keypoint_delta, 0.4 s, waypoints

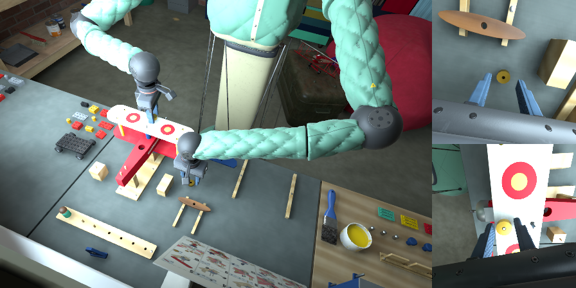R -174 652 629, 0 100 0, -17 0 -99, 35. L -26 811 463, 0 100 0, -94 0 35, 45. Base. Camera 854, 7 78 62, 100 -9 0

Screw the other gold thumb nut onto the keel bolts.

R500499500456501488544500511 L501500500499501500499501500 B500500500
